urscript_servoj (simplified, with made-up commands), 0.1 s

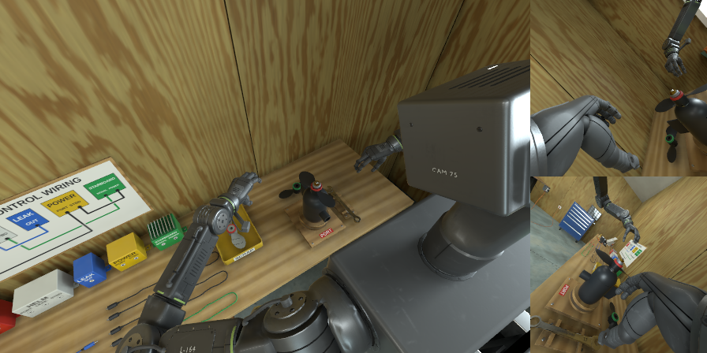R joints 42 74 -68 86 148 -55 -101, 442 -319 218, 9 36 -93, 24 90 37, 60, tips 12 3 105, 20 76 105, 5 76 105, -8 34 55, -18 33 50. L joints 38 60 -52 118 78 -25 -14, 495 110 333, 30 -43 -85, -49 69 -53, 60, tips 12 -3 105, 18 -75 105, 3 -75 105, -11 -76 102, -23 -74 92. Torso joints 874. Base. Camera 32 244 976, 60 -23 -77, -47 -88 -10
right: servoj([0.7286, 1.2907, -1.1918, 1.4968, 2.5750, -0.9629, -1.7699])
right: rq_move(66)
right: set_thumb([0.012, 0.003, 0.105])
right: set_index([0.020, 0.076, 0.105])
right: set_middle([0.005, 0.076, 0.105])
right: set_ring([-0.008, 0.034, 0.055])
right: set_little([-0.018, 0.033, 0.050])
left: servoj([0.6672, 1.0454, -0.9003, 2.0629, 1.3621, -0.4359, -0.2381])
left: rq_move(65)
left: set_thumb([0.012, -0.003, 0.105])
left: set_index([0.018, -0.075, 0.105])
left: set_middle([0.003, -0.075, 0.105])
left: set_ring([-0.011, -0.076, 0.102])
left: set_little([-0.023, -0.074, 0.092])
set_torso([0.874])
set_base([0.000, 0.000, 0.0000])

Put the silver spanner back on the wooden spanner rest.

halt
